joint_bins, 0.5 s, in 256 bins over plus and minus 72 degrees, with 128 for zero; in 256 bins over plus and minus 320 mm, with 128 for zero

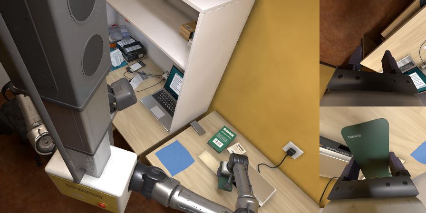R joints 56 109 -73 115 94 -72 5, 281 -591 168, 0 0 -100, -3 100 0, 75. L joints 94 57 -90 143 86 -92 -5, 347 215 225, 12 4 -99, 99 -1 12, 53. Torso joints 352. Base. Camera -306 -270 1316, 62 10 -78, 29 -95 10

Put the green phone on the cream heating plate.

131 116 129 84 133 121 32 176 128 128 128 128 128 128 128 144 127 128 128 128
